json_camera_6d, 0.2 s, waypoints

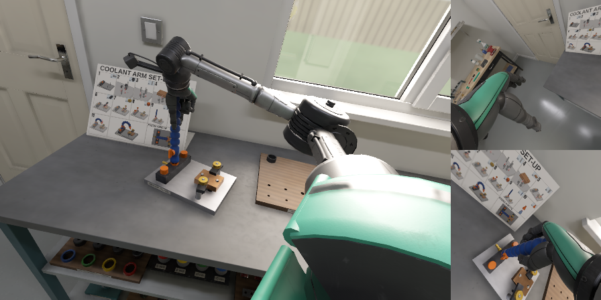R -152 -84 617, -14 88 46, 1 -46 89, 20, tips 15 27 124, 24 62 125, 6 63 125, -10 43 56, -22 42 50. L -352 -166 161, -14 83 53, 79 42 -45, 96, tips 15 12 123, 21 -106 124, 4 -106 125, -13 -107 122, -28 -104 102. Base. Head -53 26. Camera 487, 14 -83 -53
{"right": {"position": [-0.152, -0.084, 0.617], "rotation": [-0.990, -0.129, -0.057, 0.009, -0.464, 0.886], "gripper": 0.020, "thumb": [0.015, 0.027, 0.124], "index": [0.024, 0.062, 0.125], "middle": [0.006, 0.063, 0.125], "ring": [-0.010, 0.043, 0.056], "little": [-0.022, 0.042, 0.050]}, "left": {"position": [-0.352, -0.166, 0.161], "rotation": [0.596, -0.358, 0.719, 0.790, 0.421, -0.446], "gripper": 0.096, "thumb": [0.015, 0.012, 0.123], "index": [0.021, -0.106, 0.124], "middle": [0.004, -0.106, 0.125], "ring": [-0.013, -0.107, 0.122], "little": [-0.028, -0.104, 0.102]}, "base": [0.000, 0.000, 0.000], "head": [-0.932, 0.460]}

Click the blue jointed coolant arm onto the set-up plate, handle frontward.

{"right": {"position": [-0.154, -0.074, 0.624], "rotation": [-0.990, -0.126, -0.056, 0.009, -0.460, 0.888], "gripper": 0.005, "thumb": [0.016, 0.040, 0.121], "index": [0.023, 0.057, 0.123], "middle": [0.006, 0.056, 0.123], "ring": [-0.010, 0.042, 0.056], "little": [-0.021, 0.041, 0.051]}, "left": {"position": [-0.353, -0.166, 0.162], "rotation": [0.596, -0.357, 0.719, 0.790, 0.420, -0.446], "gripper": 0.096, "thumb": [0.015, 0.012, 0.123], "index": [0.021, -0.106, 0.124], "middle": [0.004, -0.106, 0.125], "ring": [-0.013, -0.107, 0.122], "little": [-0.028, -0.104, 0.102]}, "base": [0.000, 0.000, 0.000], "head": [-0.931, 0.459]}
